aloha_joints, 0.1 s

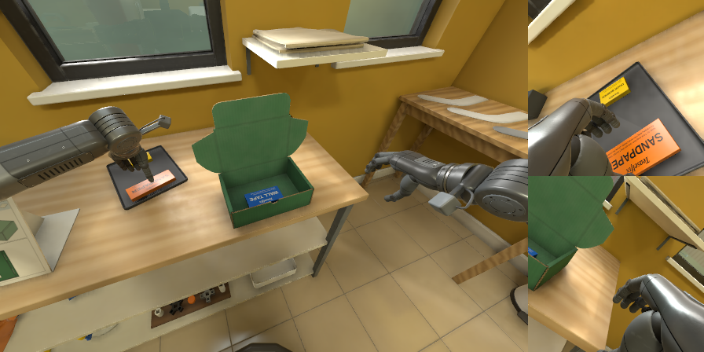R joints 45 81 -32 124 65 -43 26, 502 -293 921, 34 14 -93, 86 35 37, 66, tips 15 6 124, 21 87 125, 4 88 125, -13 88 122, -28 90 109. L joints 101 54 -93 92 55 -84 84, 600 366 869, 0 0 -100, -73 -69 0, 64, tips 15 -7 124, 21 -86 126, 4 -86 125, -13 -87 121, -28 -89 109. Torso joints 189. Base. Head 0 35. Camera 158 0 1276, 72 0 -69, 0 -100 0
[1.766, 0.944, -1.616, 1.611, 0.954, -1.470, 1.464, 0.67, 0.015, -0.007, 0.124, 0.021, -0.086, 0.126, 0.004, -0.086, 0.125, -0.013, -0.087, 0.121, -0.028, -0.089, 0.109, 0.790, 1.410, -0.553, 2.173, 1.128, -0.747, 0.450, 0.69, 0.015, 0.006, 0.124, 0.021, 0.087, 0.125, 0.004, 0.088, 0.125, -0.013, 0.088, 0.122, -0.028, 0.090, 0.109, 0.189, 0.000, 0.000, 0.000, 0.002, 0.612]

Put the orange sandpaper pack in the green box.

[1.757, 0.944, -1.618, 1.611, 0.948, -1.463, 1.470, 0.67, 0.015, -0.006, 0.124, 0.021, -0.086, 0.126, 0.004, -0.086, 0.125, -0.013, -0.087, 0.121, -0.028, -0.089, 0.110, 0.790, 1.410, -0.553, 2.173, 1.128, -0.747, 0.450, 0.69, 0.015, 0.007, 0.125, 0.021, 0.087, 0.125, 0.004, 0.088, 0.125, -0.013, 0.088, 0.122, -0.027, 0.089, 0.109, 0.189, 0.000, 0.000, 0.000, 0.001, 0.612]
